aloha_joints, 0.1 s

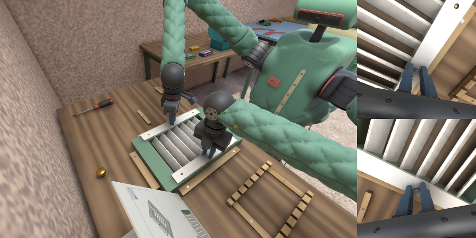R joints 133 29 -136 110 -59 60 101, 721 -126 59, 0 0 -100, 69 72 0, 15. L joints 97 39 -90 112 96 -92 -86, 703 89 59, 0 0 -100, -36 93 0, 15. Torso joints 464. Camera 990 320 532, -42 -62 -67, -84 54 3
[1.698, 0.683, -1.569, 1.952, 1.683, -1.607, -1.505, 0.13, 2.318, 0.507, -2.382, 1.927, -1.036, 1.051, 1.769, 0.14, 0.464]

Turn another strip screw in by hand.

[1.712, 0.683, -1.589, 1.952, 1.690, -1.593, -1.002, 0.13, 2.259, 0.556, -2.301, 1.927, -1.099, 1.112, 1.290, 0.14, 0.465]
